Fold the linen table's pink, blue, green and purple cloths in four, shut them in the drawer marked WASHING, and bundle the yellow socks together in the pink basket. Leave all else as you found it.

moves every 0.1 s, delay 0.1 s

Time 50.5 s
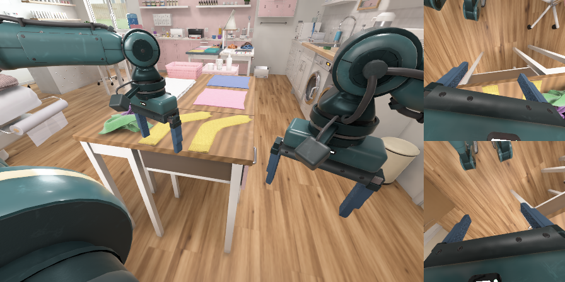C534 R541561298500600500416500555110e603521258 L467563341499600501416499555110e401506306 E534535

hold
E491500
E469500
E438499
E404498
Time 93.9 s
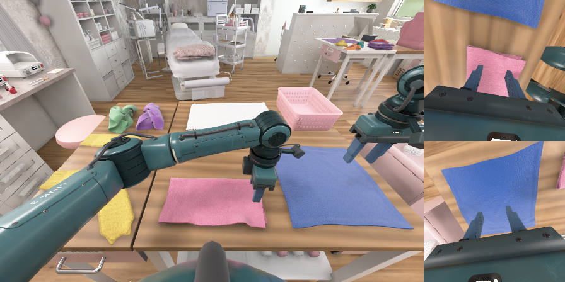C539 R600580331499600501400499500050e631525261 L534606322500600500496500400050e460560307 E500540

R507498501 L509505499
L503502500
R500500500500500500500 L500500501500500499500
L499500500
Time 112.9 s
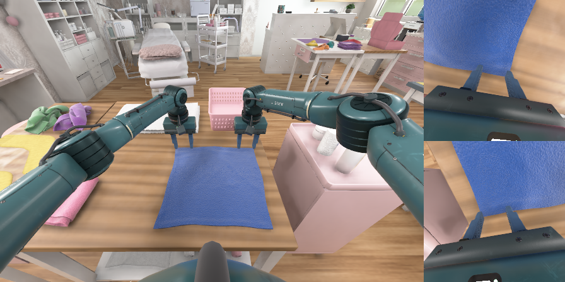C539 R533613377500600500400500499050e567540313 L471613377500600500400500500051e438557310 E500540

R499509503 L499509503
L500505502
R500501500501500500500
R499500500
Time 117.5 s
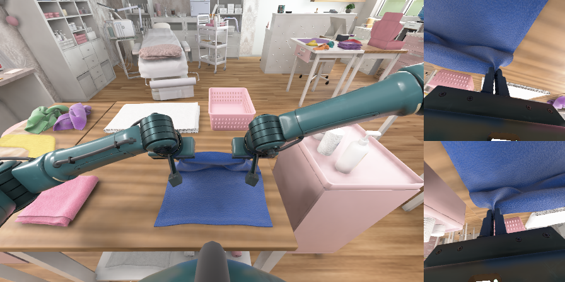C539 R527594343500581558400501499005e592512301 L475594343500581559400501499006e403566294 E500540

R500506475516500500500 L499506475516499501500
R500510475515500499500 L499510475515499500500
R500511476515501499500 L498512476514499500500
R500512476514501500500 L498513477514500501500
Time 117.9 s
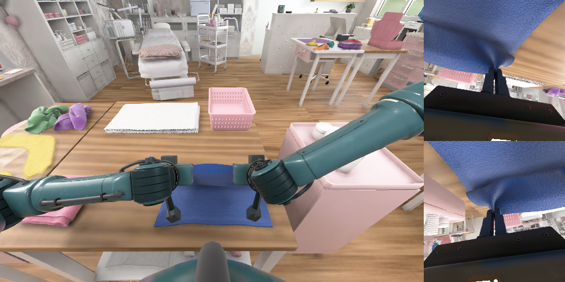C539 R527598332500566575400501499005e588519305 L475598332500565576400501499006e401572289 E500540

R500513476514500500500 L499513477514499501500e499514490
R500513476513500499500 L499513476513499500500
R500513476512500499500e456518515 L499512477512499500500
R500511481510501500500e451508512 L498511482509500501500
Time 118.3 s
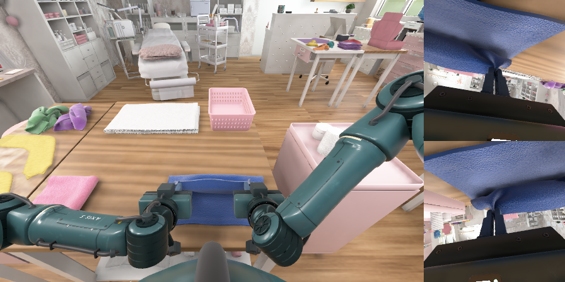C539 R527604322499550586400500499005e574530311 L475604322500549587400501499006e401579284 E500540

R500506487507501500500e459505506 L499507487506500501500
Re478501502 L499504494
R501501498
hold
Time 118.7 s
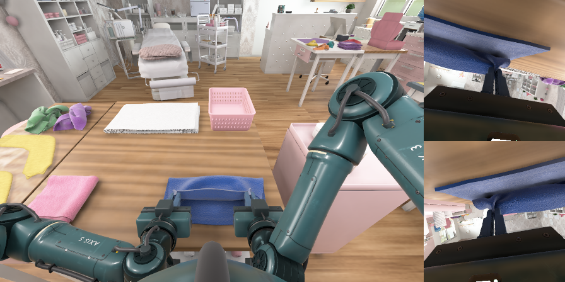C539 R527605318499545589400500499005e563531313 L475605318500545590400501499006e401581283 E500540

hold
R501500500500500499540 L500501500501499500540
R501500500500500499540 L500500500501499500540
R500500500500500500540 L499500501500500501540
L500500501500500501535
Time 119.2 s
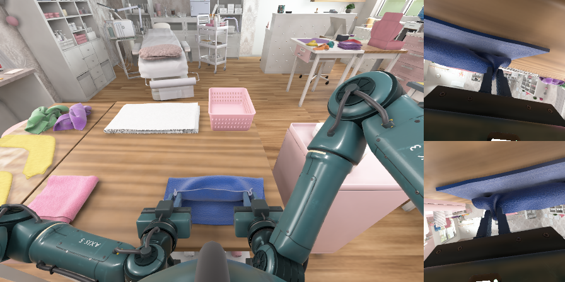C539 R527605318500545590400501499023e563531313 L475605318499544590400501499020e401582283 E500540

L500500500500500500500
hold
hold
hold
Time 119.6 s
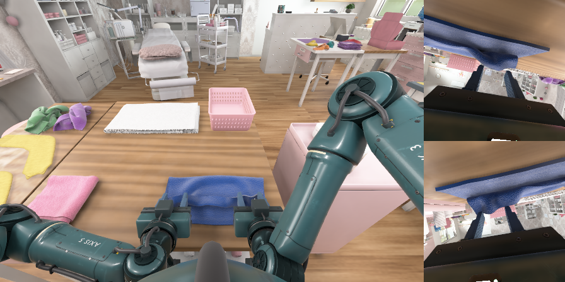C539 R527605318499545590400500499050e563531313 L475605318499544590400501499050e401582282 E500540

hold
hold
R501497501498500500500 L500497501498500500500
R501492503494500500500 L500491503494500501500
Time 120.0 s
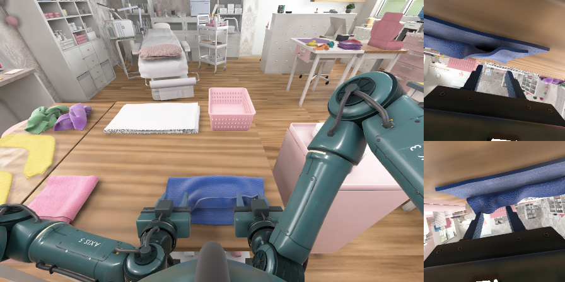C539 R527605318500545589400500499050e564530312 L475605318499544590400501499050e401582283 E500540

R502487506490500500500 L501486505490499500500
R503486507488500500500 L501485507487498498500
R505487508486500500500 L502486508485496496500
R507489509486500500500 L503488508484495495500e507492512
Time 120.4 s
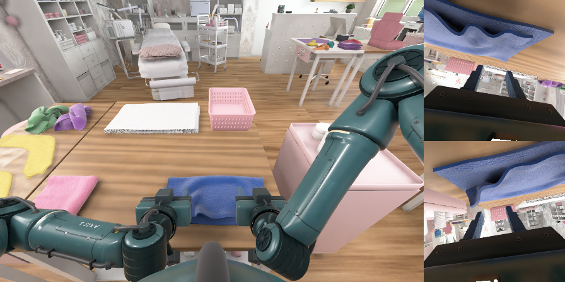C539 R528600321500558582400501499050e575516308 L475600321498558582400502496050e403579286 E500540

R510490509486500500500e538477479 L504490508484495495500
R512491509487500500500e542487478 L504491508485494495500
R513492508487500501500e542494478 L506492508485494494500
R514493507486501501500e539499478 L506494507484494494500e510495510
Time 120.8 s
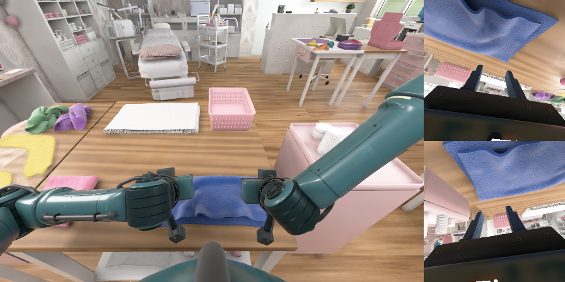C539 R533596325500573569400501499050e592509299 L477595324497575566401508486050e407576291 E500540

R515492505487500500500e535502479 L507496505485494494500e508490511
R515492504488500500500e531504480 L507497502486494495500e507488512
R515492501489500500500e527506482 L508498500488491495500e509488512
R515491499491500500500e525509482 L509500500491487495500e511489512
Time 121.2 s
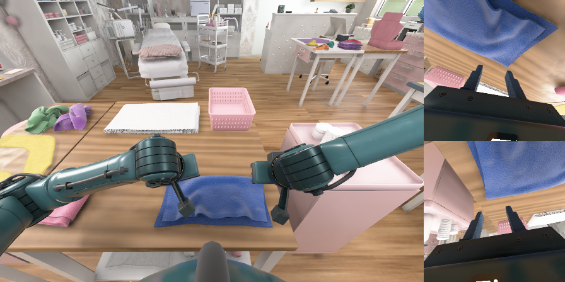C539 R539592327500584554400500500050e606510291 L479594326498588548404512475050e411572296 E500540

R516491499493500500500e523508482 L512501500493486495500e514490511
R518492498493500500500 L513500499493485496500e515490512
R520492497493500500500 L515500499493485496500e517490512
R521491496493500500500 L517501498493485496500e517490511
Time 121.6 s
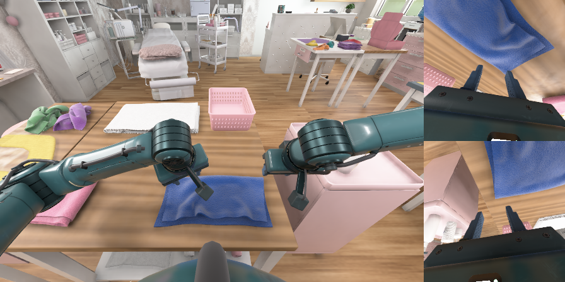C539 R546589326500590544400500499050e615512282 L485594326496593538413515453050e417567301 E500540

R521491495493501500500 L519501498493485495500e517490510
R521492494493501500500e517511481 L520500498493485495500e517490509
R522492493493500499500e518515481 L521501498493485495500e518490509
R523491493493500499500e515511480 L523501498493485496500e519490508
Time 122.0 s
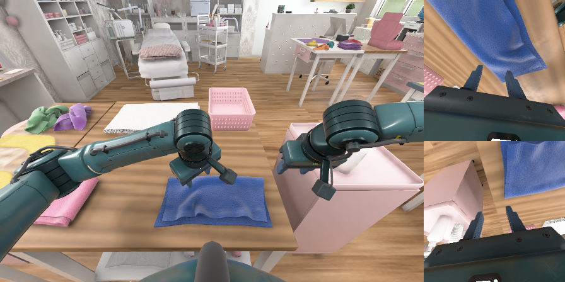C539 R555585324500594534400500500050e623516274 L493594325495596527427515434050e425563305 E500540

R522490493493500500500e512506481 L523501498493485496500e519490508
R522490492493500500500e511505481 L524501498493485495500e519490507
R522491491493500500500 L526500498493485495500e519490506
R522490491493500500500 L526501497493485495500e519490505
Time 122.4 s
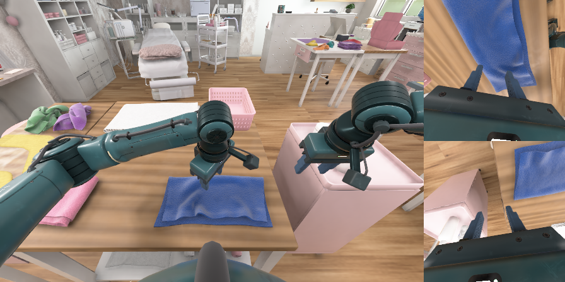C539 R564580320500597524400500499050e628519265 L503595325497599516445512417050e433559309 E500540

R522489490493500500500 L527502497494485496500e520488505
R521488489493501500500 L528505497495485497500e522494503
R521488485493501500500 L531509497496484498500e529501501
R522486481492500500500 L535514497496483499500
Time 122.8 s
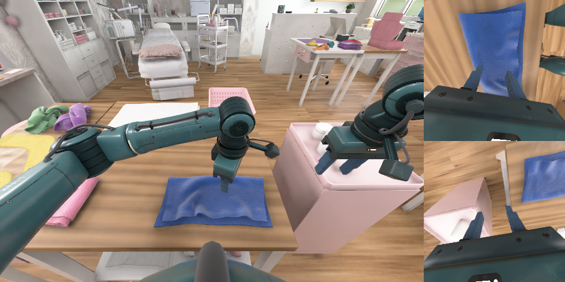C539 R574576316500599514400500500050e631522258 L515596324499600508466507406050e444556310 E500540

R522486478492500500500 L537519496496483499500
R521485476493500499500 L539522496496484499500
R518487478494500499500 L535520496497486499500
R514490483495500500500 L527515497498490499500
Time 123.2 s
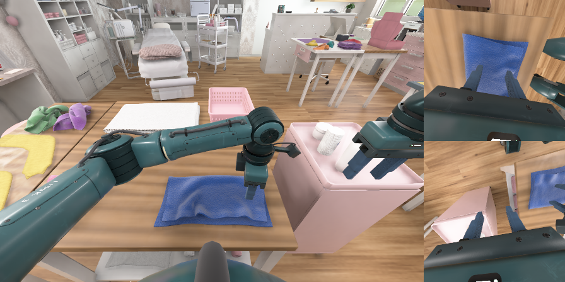C539 R583569307500600504400500499050e634527250 L531604322499600502490501401050e459560307 E500540

R508494490496500500500 L516509499499494499500
L506504500
hold
R500500500
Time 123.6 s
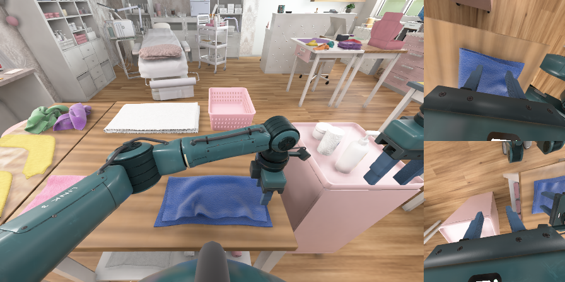C539 R586567303500600500400500499050e635528248 L536608322500600500498500400050e463561306 E500540

hold
L500501500
L500503501
L500506501
L500509501
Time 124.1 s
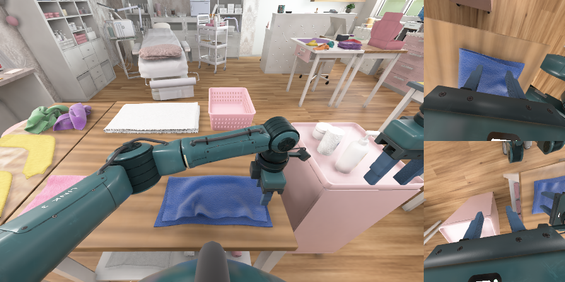C539 R586567303500600500400500499050e635528248 L536608322500600501497501400050e463562306 E500540

L500511501
L500511501
L500509501
L500507502
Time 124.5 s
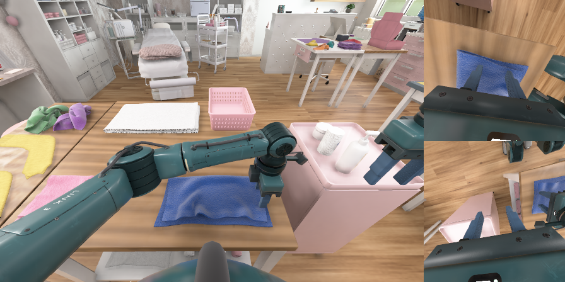C539 R586567303500600500400500499050e635528248 L536613322500600500497500400050e463564305 E500540

L500504501
hold
hold
hold
